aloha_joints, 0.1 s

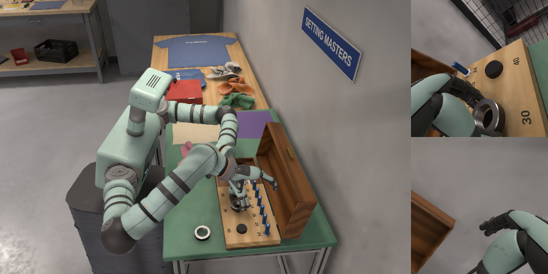R joints 109 94 -55 107 -117 81 -159, 563 -281 1164, 30 16 -94, 95 5 31, 81, tips 13 -10 103, 18 89 104, 3 90 105. L joints 104 27 -69 96 86 -84 78, 505 -130 912, 0 0 -100, -75 66 0, 42, tips 12 -10 105, 18 -64 105, 4 -64 106. Torso joints 143. Base. Camera 539 -955 1847, -14 79 -60, 99 16 -2
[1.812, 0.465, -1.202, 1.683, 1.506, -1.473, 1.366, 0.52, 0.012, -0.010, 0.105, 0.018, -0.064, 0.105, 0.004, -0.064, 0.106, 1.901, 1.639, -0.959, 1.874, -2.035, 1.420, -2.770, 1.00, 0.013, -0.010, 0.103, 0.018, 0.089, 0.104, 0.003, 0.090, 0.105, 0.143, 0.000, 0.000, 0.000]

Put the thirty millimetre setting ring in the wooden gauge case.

[1.809, 0.461, -1.204, 1.676, 1.500, -1.469, 1.361, 0.33, 0.014, -0.026, 0.103, 0.018, -0.054, 0.103, 0.004, -0.058, 0.104, 1.901, 1.638, -0.959, 1.874, -2.035, 1.419, -2.770, 1.00, 0.013, -0.011, 0.103, 0.018, 0.089, 0.104, 0.003, 0.090, 0.105, 0.143, 0.000, 0.000, 0.000]
